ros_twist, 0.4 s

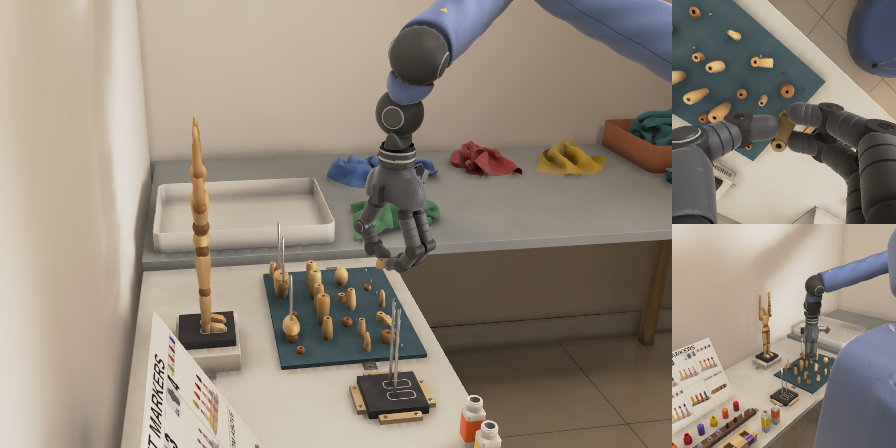R 674 -117 152, 1 0 -100, -87 50 -1, 6, tips 0 -16 159, 15 13 160, -15 14 160. Camera 471 1027 709, 23 -89 -39, -97 -26 2

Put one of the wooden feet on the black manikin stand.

twist: {linear: {x: -0.077, y: 0.211, z: 0.074}, angular: {x: 0.01, y: 0.00, z: -0.78}}
gripper: {position: 0.000}
thumb: {thumb_x: 0.000, thumb_y: 0.004, thumb_z: -0.001}
index: {index_x: 0.000, index_y: 0.000, index_z: 0.000}
middle: {middle_x: 0.000, middle_y: -0.003, middle_z: -0.002}
